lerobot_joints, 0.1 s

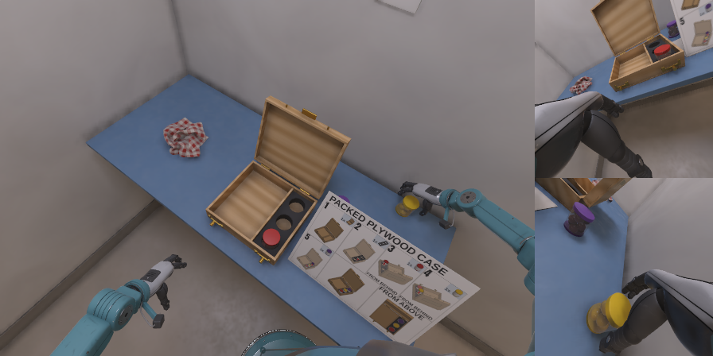R joints 54 60 -79 53 126 -26 -64, 521 -511 67, 10 -9 -99, 91 41 6, 84, tips 15 -3 124, 22 96 125, 4 97 126. L joints -4 68 -22 112 62 -37 10, 365 324 93, -9 -15 -98, -93 36 3, 96, tips 15 12 123, 21 -106 124, 4 -106 125. Torso joints 424. Base. Camera 165 136 922, 52 -14 -84, -17 -98 6
{"right_j1.pos": 53.8, "right_j2.pos": 59.8, "right_j3.pos": -79.2, "right_j4.pos": 52.8, "right_j5.pos": 126.3, "right_j6.pos": -26.4, "right_j7.pos": -64.0, "right_grip.pos": 88, "right_thumb_x.pos": 14.6, "right_thumb_y.pos": -3.1, "right_thumb_z.pos": 124.4, "right_index_x.pos": 21.5, "right_index_y.pos": 96.2, "right_index_z.pos": 125.4, "right_middle_x.pos": 3.8, "right_middle_y.pos": 96.6, "right_middle_z.pos": 125.6, "left_j1.pos": -3.9, "left_j2.pos": 67.9, "left_j3.pos": -22.3, "left_j4.pos": 112.2, "left_j5.pos": 61.7, "left_j6.pos": -37.0, "left_j7.pos": 9.6, "left_grip.pos": 100, "left_thumb_x.pos": 15.2, "left_thumb_y.pos": 12.0, "left_thumb_z.pos": 123.1, "left_index_x.pos": 21.2, "left_index_y.pos": -105.6, "left_index_z.pos": 124.2, "left_middle_x.pos": 4.1, "left_middle_y.pos": -106.2, "left_middle_z.pos": 125.3, "t1.pos": 424.4, "forward.pos": 0.0, "left.pos": 0.0, "turn_left.pos": 0.0}

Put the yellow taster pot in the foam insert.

{"right_j1.pos": 53.8, "right_j2.pos": 59.9, "right_j3.pos": -79.3, "right_j4.pos": 53.0, "right_j5.pos": 126.2, "right_j6.pos": -26.2, "right_j7.pos": -63.9, "right_grip.pos": 82, "right_thumb_x.pos": 15.6, "right_thumb_y.pos": 0.9, "right_thumb_z.pos": 124.4, "right_index_x.pos": 21.5, "right_index_y.pos": 92.2, "right_index_z.pos": 125.4, "right_middle_x.pos": 3.8, "right_middle_y.pos": 93.6, "right_middle_z.pos": 125.6, "left_j1.pos": -3.9, "left_j2.pos": 67.9, "left_j3.pos": -22.3, "left_j4.pos": 112.2, "left_j5.pos": 61.7, "left_j6.pos": -36.9, "left_j7.pos": 9.6, "left_grip.pos": 100, "left_thumb_x.pos": 15.2, "left_thumb_y.pos": 12.0, "left_thumb_z.pos": 123.1, "left_index_x.pos": 21.2, "left_index_y.pos": -105.6, "left_index_z.pos": 124.3, "left_middle_x.pos": 4.1, "left_middle_y.pos": -106.2, "left_middle_z.pos": 125.3, "t1.pos": 424.4, "forward.pos": 0.0, "left.pos": 0.1, "turn_left.pos": 0.0}
